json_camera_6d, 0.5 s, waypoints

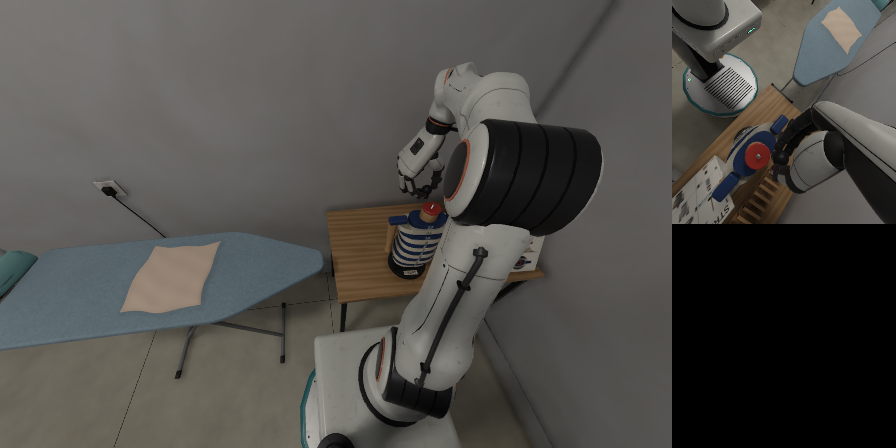R 294 -116 729, 49 47 74, -84 47 26, 24, tips 22 43 176, 33 87 178, 9 89 178, -14 61 80, -31 59 72. Base. Camera 921, 0 -64 -76
{"arm": {"position": [0.294, -0.116, 0.729], "rotation": [0.220, 0.752, -0.622, -0.845, 0.466, 0.264], "gripper": 0.024, "thumb": [0.022, 0.043, 0.176], "index": [0.033, 0.087, 0.178], "middle": [0.009, 0.089, 0.178], "ring": [-0.014, 0.061, 0.080], "little": [-0.031, 0.059, 0.072]}, "base": [0.000, 0.000, 0.000]}

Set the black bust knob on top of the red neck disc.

{"arm": {"position": [0.301, -0.111, 0.726], "rotation": [0.219, 0.752, -0.621, -0.853, 0.457, 0.253], "gripper": 0.009, "thumb": [0.023, 0.049, 0.175], "index": [0.033, 0.084, 0.177], "middle": [0.009, 0.085, 0.177], "ring": [-0.014, 0.061, 0.080], "little": [-0.031, 0.059, 0.072]}, "base": [0.000, 0.000, 0.000]}
